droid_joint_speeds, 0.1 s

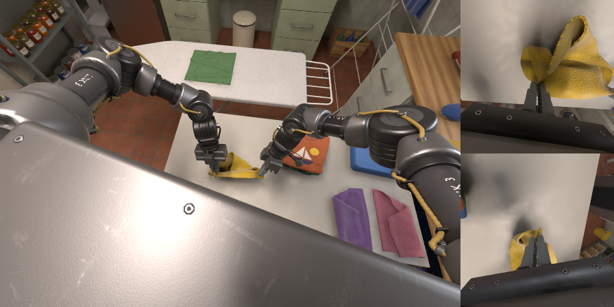R joints 69 -3 -122 64 -50 18 61, 414 6 875, -36 21 -91, -92 -21 32, 4. L joints 67 30 -116 95 -49 -3 165, 358 183 876, -28 -22 -94, 26 -96 15, 6. Torso joints 945. Base. Camera 108 22 1619, 41 16 -90, 36 -93 0

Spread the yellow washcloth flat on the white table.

[-0.08, 0.20, 0.07, 0.51, 0.15, -0.58, 0.16, 0.99, -0.14, 0.05, -0.02, 0.29, 0.11, -0.53, 0.09, 0.94, -0.002, 0.000, 0.000, 0.00]
